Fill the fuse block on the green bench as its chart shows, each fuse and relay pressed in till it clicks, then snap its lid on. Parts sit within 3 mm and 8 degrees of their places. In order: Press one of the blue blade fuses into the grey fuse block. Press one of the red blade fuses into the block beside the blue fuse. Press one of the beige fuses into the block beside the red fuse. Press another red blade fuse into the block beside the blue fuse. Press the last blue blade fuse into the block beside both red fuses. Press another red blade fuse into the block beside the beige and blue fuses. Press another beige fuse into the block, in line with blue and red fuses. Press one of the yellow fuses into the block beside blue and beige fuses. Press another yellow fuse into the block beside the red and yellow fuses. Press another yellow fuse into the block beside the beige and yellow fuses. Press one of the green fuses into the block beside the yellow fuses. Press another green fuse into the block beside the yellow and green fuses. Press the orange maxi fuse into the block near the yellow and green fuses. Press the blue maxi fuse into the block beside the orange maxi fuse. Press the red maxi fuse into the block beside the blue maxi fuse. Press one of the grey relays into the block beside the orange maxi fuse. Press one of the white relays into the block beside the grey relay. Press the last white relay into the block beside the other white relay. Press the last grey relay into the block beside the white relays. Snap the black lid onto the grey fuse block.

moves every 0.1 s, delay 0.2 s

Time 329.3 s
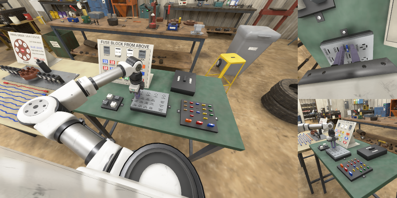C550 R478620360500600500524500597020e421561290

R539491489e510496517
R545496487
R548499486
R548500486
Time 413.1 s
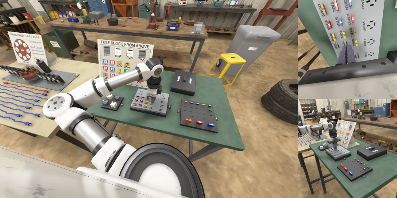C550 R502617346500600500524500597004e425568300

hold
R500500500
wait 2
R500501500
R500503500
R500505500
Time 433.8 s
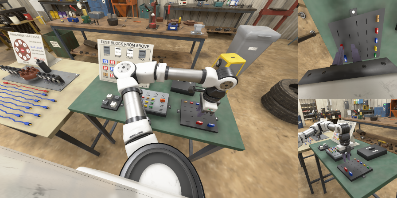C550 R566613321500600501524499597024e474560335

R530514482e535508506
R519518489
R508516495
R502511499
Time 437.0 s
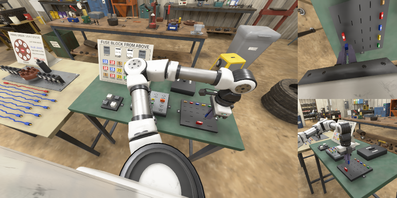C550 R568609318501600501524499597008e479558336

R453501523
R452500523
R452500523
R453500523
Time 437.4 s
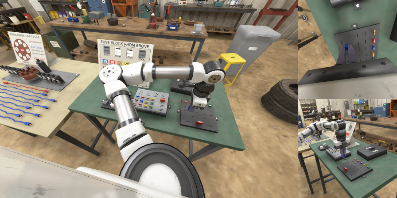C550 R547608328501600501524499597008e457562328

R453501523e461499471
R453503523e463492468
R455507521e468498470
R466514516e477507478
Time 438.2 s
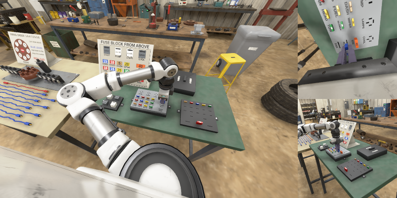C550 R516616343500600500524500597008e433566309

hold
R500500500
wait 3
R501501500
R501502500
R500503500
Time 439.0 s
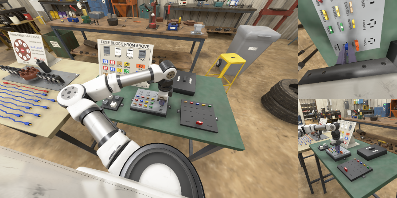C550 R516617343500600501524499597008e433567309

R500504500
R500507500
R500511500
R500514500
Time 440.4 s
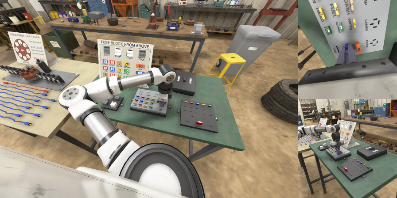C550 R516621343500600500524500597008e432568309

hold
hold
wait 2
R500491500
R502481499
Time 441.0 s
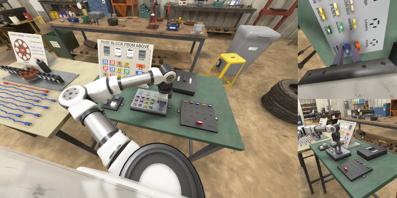C550 R516621343500600501524499597024e432568309

R514480493
R527484485
R538491479
R544497476
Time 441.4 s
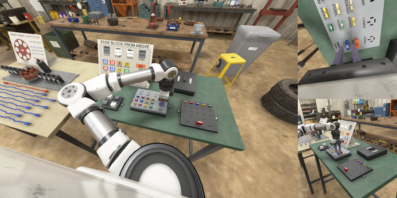C550 R520614341500600501524499597024e436563312

R546499475
R546500474
R547500474e543495527
R547501474e547498526
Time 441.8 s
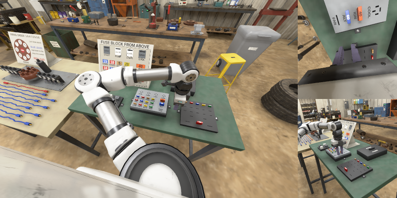C550 R539613330500600501524499597024e451559324

R546503475e549495522
R544507476e549495518
R534513481e538504514
R521518488e524509509
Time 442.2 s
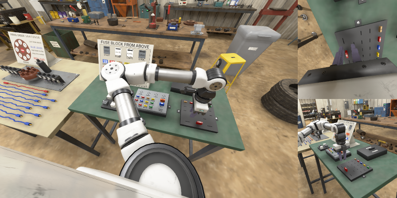C550 R559614319500600501524499597024e473557334

R509517495e511508504
R503512499e503504501
Re500502500
R500501500
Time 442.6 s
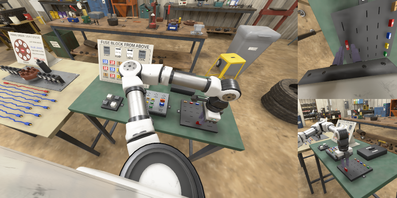C550 R567620314500600501524500597024e480560336

hold
hold
R500509500
R500518500
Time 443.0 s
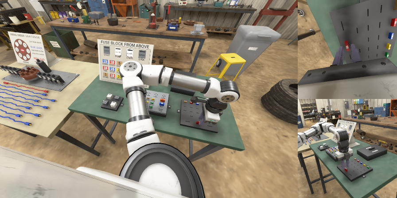C550 R567621314500600501524499597024e479560336

R500516500
R500509500
R500504499
R500502500
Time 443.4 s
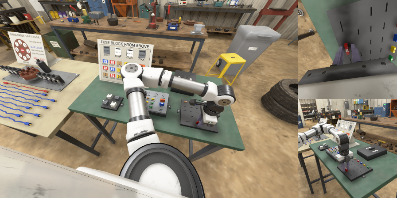C550 R567627314500600501524499597024e480563336

hold
R500500500500500500476
hold
hold
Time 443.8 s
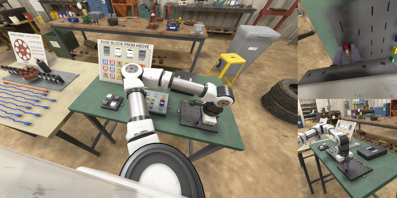C550 R567628314500600501524499597024e480563337

hold
hold
hold
hold
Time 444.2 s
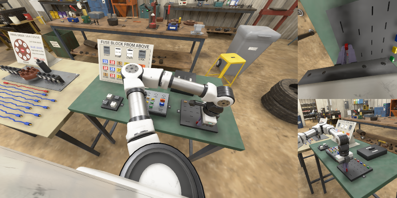C550 R567628314500600501524499597008e480563337

hold
R500490500
R499479501
R496470502
R491466503
R479468508
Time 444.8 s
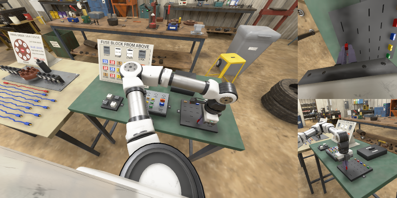C550 R566620315500600501524499597008e478559336

R467474513
R459485516
R456495517
R454500518
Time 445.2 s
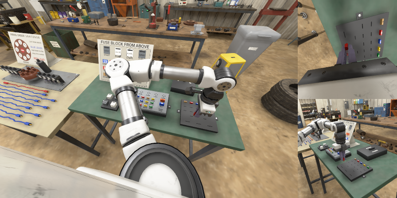C550 R554609320501600501524499597008e464555330

R454500518e456513475
R454500518
R454501518
R455504518
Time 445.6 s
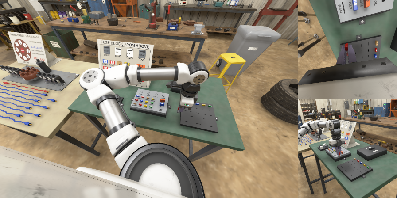C550 R534609327501600500524499597008e444561319

R457508517
R468515513
R480520508
R492517503
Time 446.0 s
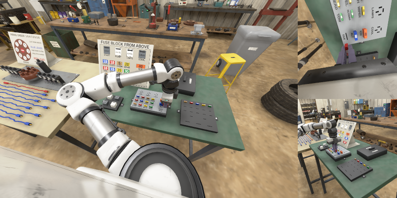C550 R516612334501600500524499597008e431566307

R498511501
R500505500
hold
hold
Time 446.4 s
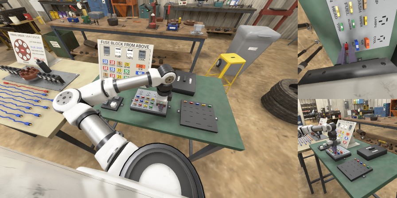C550 R514618335500600501524499597008e429569305

hold
R501501500
hold
R501502500
R501502500
R500505500
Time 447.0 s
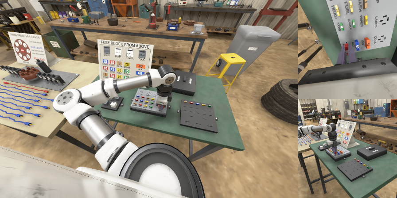C550 R514618335500600501524499597008e429569305

R500508500
R500511500
R500514501
R500512501
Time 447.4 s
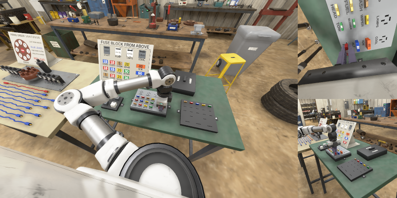C550 R514620335500600501524499597008e430570306

hold
R500504501
R500501501
R500500501
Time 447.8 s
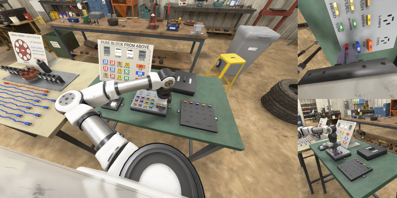C550 R514622335500600501524499597008e430571306

hold
hold
R500500501500500500516
hold
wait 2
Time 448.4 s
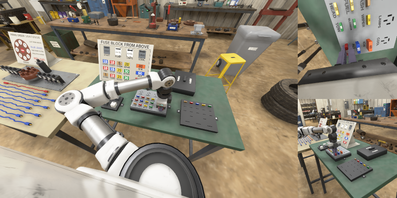C550 R514622335500600500524500597008e430571305

hold
hold
hold
hold
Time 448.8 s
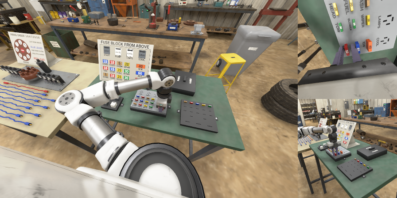C550 R514622335500600500524500597024e429571305

R500490500500500500519
R499479500
R491471502
R479470505
R464478509e482480470
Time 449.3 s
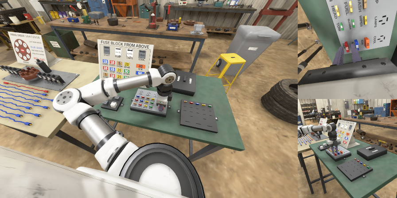C550 R514616335500600500524500597028e430568305

R453488511e477485461
R447495513
R446499513
R446501514e485499466
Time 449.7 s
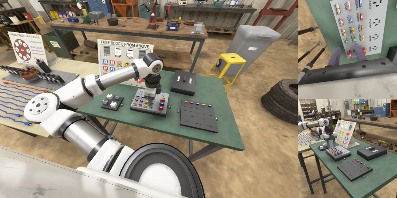C550 R497607339500600500524500597043e423562294

R446500514e488489466
R445500513e491493471
R446500513e492502476
R446500514e494503481
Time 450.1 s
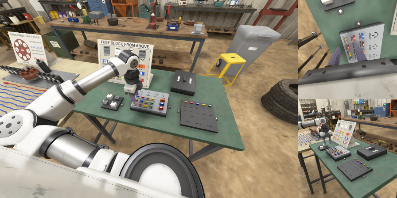C550 R471607346500600500524500597043e415561276

R446500514e496503486
R446500513
R447501513
R455502512
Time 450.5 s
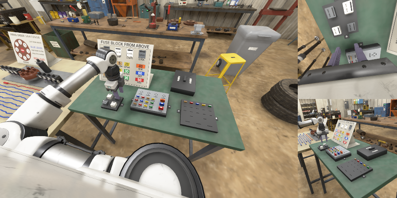C550 R450607351501600500524500597043e413562271

R466503509
R482502505
hold
R500500500
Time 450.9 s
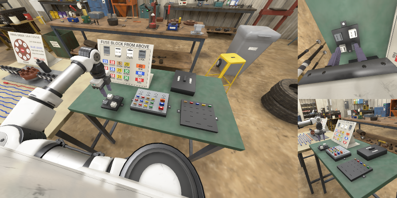C550 R432608355501600500524500597043e413564268

hold
R502500501
R510502504
R518506507
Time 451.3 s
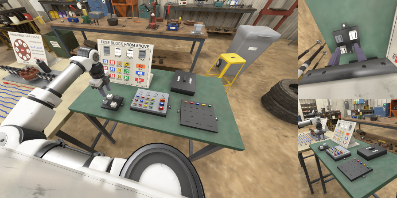C550 R432608356500600500524500597043e413563269

R523513509
R523518509
R516520506
R509519503501501500500
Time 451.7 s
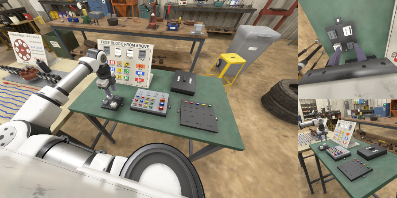C550 R441613359500600500524500597043e414565274

R503515501
R501511500
R500506500
hold
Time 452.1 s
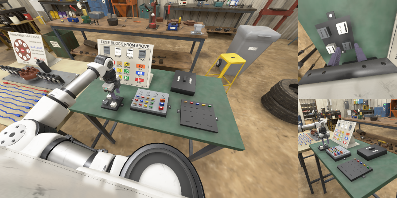C550 R443620360500600501525499597043e414568275

hold
hold
R500510500
R500519500
R500517499
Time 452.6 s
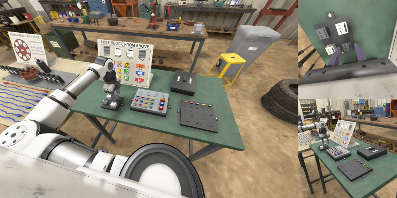C550 R443621360500600501525499597043e414570274

R500510500
hold
R500501500
R500500500500500500460
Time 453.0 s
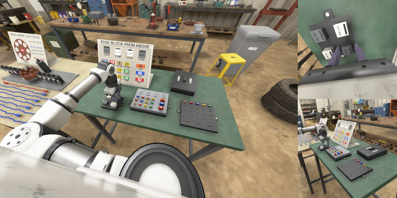C550 R443627360500600501525499597043e413572274

R500500500500500500460
R500500500500500500460
hold
R500500500500500500466
R500500500
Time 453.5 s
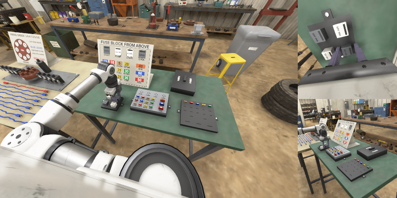C550 R443627360500600501525499597028e413572274

hold
hold
R500491500
R501480500
R505469500
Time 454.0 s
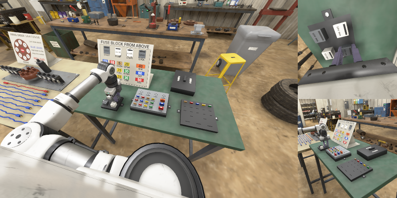C550 R443627360500600501525499597027e413572274

R513463500
R528467501
R543476502
R551488502
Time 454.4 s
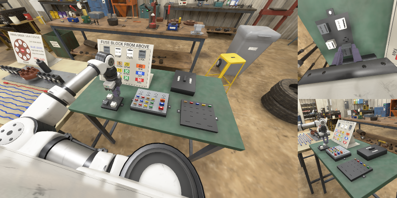C550 R450612360500600501525499597027e415564277

R555496502e511497527
R556499502e514499531
R556500502
R555500502
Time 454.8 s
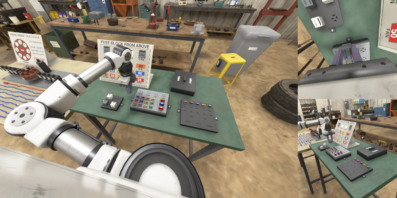C550 R473609361499600501525499597027e420561288

R556500501
R556500502
R555501502
R555503502
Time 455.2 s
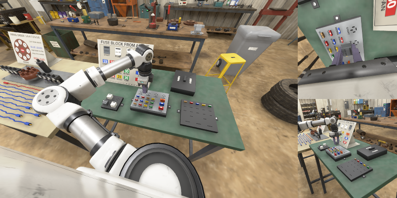C550 R494609361500600501525499597027e426560299

R553506502
R540514502
R525520501500500499500
R511518500
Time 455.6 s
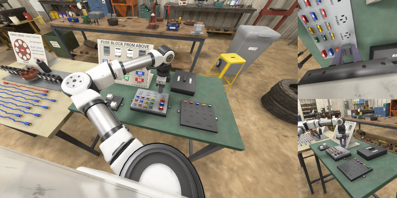C550 R518612362499600501525500597027e441558316

R504511500
R500505500
hold
hold
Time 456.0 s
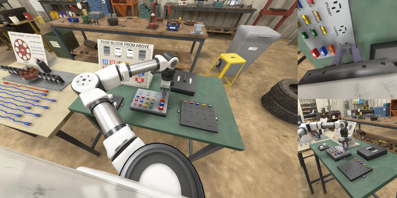C550 R522617362500600501525499597027e443561318

hold
R500501500
R500504499
R500506499
R500508500
R500512500
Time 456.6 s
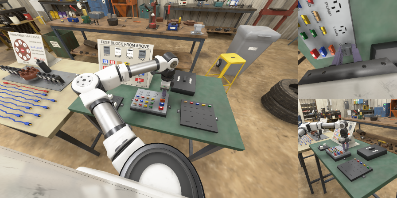C550 R521618362500600501525499597027e442562318

R500516500
R500514500
R500509500
R500504500
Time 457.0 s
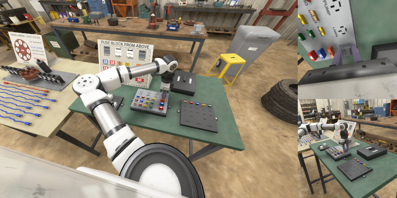C550 R522622363500600501525499597027e443563318

R500500500
R500499500
hold
hold
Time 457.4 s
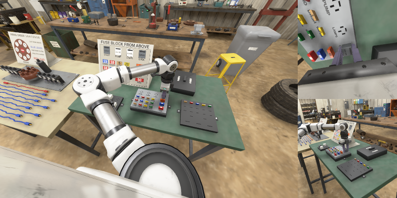C550 R521621362500600501525499597027e442563318

R500499500500500500516
hold
hold
hold
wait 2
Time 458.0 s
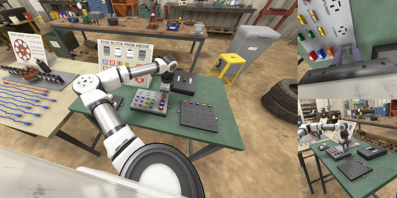C550 R521621362500600501525499597042e442563318

R500500500
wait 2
R500489500
R497479500
R484478497
R469483494
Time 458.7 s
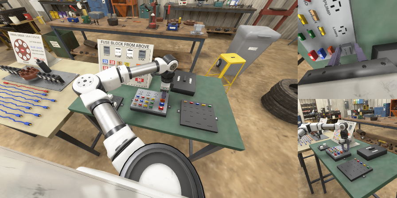C550 R521618362500600501525499597043e442561317

R457491491
R450497490e468505465
R447500489e469507462
R446500489e472506461
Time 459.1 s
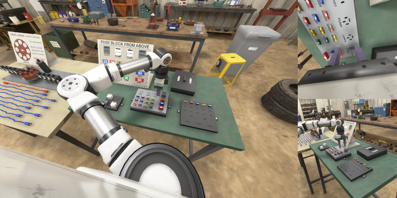C550 R507612359500600501525499597043e431560305

R446500489
R447500490
R447500490
R447500490
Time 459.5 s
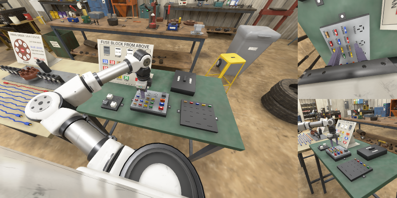C550 R484612355501600501525499597043e419562288

R447500489
R447500489500500501500
R447503490
R449507491
